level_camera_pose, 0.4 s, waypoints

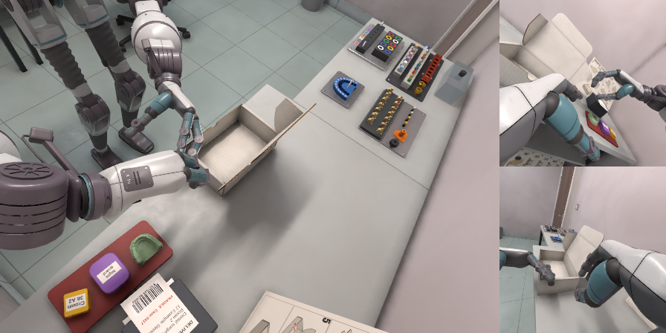R -47 511 265, 26 89 36, 90 -36 24, 30, tips 21 33 153, 30 83 154, 6 83 154. L -108 569 387, -36 17 -92, -92 10 38, 118, tips 22 12 152, 30 -123 156, 5 -129 155. Base. Camera 1498, 15 85 51, 98 -18 0
R488628316526589536590464524030t500500500i500500500m500500500 L473642347464517408408510538118t500500500i500500500m500500500 B500500500

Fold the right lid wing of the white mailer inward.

R496631305533575557594470485030i500499500 L473647346463517409408500538114i501495498m484508499
